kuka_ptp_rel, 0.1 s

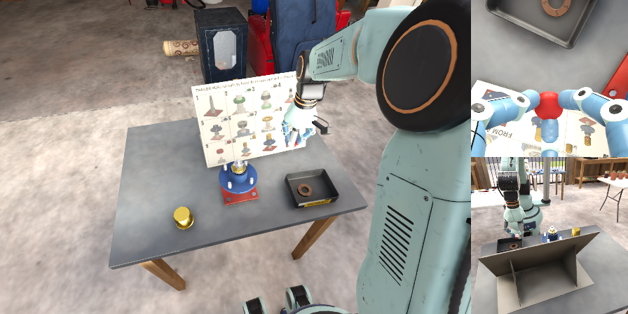R joints 12 17 96 2 56 -94, 469 -99 160, 1 -1 -100, 14 99 -1, 21, tips 0 -19 146, 16 9 146, -16 10 146. Torso joints 228. Base. Camera 50 193 650, 62 -15 -77, -23 -97 0

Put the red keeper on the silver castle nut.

PTP_REL {A1 -2.71, A2 -1.30, A3 1.51, A4 -0.56, A5 -0.27, A6 2.98}
GRIP(6.8)
